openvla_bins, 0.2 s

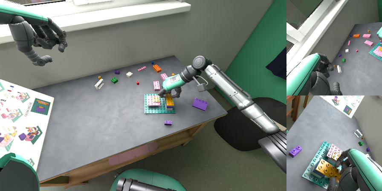R 130 12 571, 5 63 78, -100 0 7, 17, tips 16 24 107, 17 66 108, 7 45 63, -10 43 57, -21 42 52. L -227 -100 291, 5 61 79, -21 78 -59, 19, tips 17 -23 107, 17 -70 108, 7 -44 74, -10 -40 66, -21 -39 59. Base. Head 12 40. Camera 509, -4 -62 -79

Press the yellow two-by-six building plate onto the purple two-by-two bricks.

128 131 132 128 128 128 4 128 128 128 128 128 128 128 128 128 128 128 128 128 128 128 128 128 128 128 128 128 50 128 128 128 128 128 128 128 128 128 128 128 128 128 128 128 128 128 128 128 128
